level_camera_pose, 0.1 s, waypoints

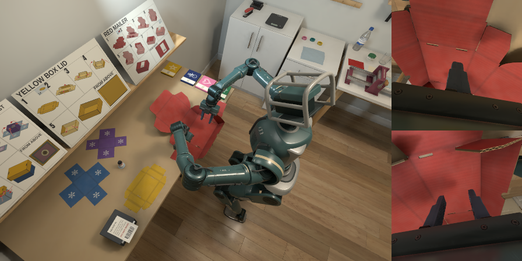R 128 1074 792, -13 97 -23, 89 1 -46, 45. L 10 1071 658, 22 92 33, -84 1 54, 0. Base. Camera 1957, 5 83 55, 100 -6 0
R532768448487597477589501454045 L502768415522592533416501554000 B500500500

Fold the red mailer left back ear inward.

R530785447488597478589500453045 L482767406536583543422502562000 B499500500
